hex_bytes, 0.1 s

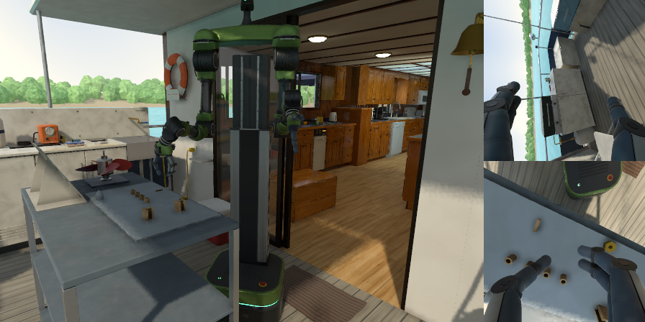R -372 335 1375, -1 100 1, 95 1 -33, 39, tips 0 -29 145, 12 28 146, -12 28 147. L 225 125 1182, -1 37 -93, 1 93 37, 126, tips 0 75 145, 12 -74 147, -12 -74 147. Base. Camera 456, 0 20 98, 100 0 0

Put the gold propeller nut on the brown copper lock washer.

7B191287C8077F87D1AE9800800800800800800800800800800800800800800800000800800800800800800800800800800800800
